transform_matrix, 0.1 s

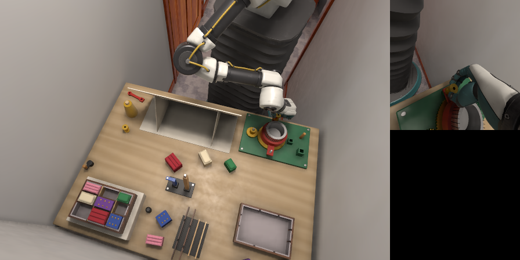R 238 -265 84, 0 0 -100, 58 82 0, 17, tips 15 32 124, 26 63 125, 6 65 125, -10 40 61, -21 39 55. Base. Camera 229 -874 953, -25 36 -90, 83 56 -1
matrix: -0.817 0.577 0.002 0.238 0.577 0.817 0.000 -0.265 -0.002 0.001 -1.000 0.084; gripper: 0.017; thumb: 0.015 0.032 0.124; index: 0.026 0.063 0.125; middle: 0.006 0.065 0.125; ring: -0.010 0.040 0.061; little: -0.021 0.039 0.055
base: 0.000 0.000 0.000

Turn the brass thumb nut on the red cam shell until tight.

matrix: -0.817 0.577 0.001 0.238 0.577 0.817 0.000 -0.265 -0.001 0.000 -1.000 0.084; gripper: 0.002; thumb: 0.019 0.063 0.109; index: 0.021 0.045 0.118; middle: 0.005 0.048 0.118; ring: -0.010 0.040 0.059; little: -0.021 0.040 0.053
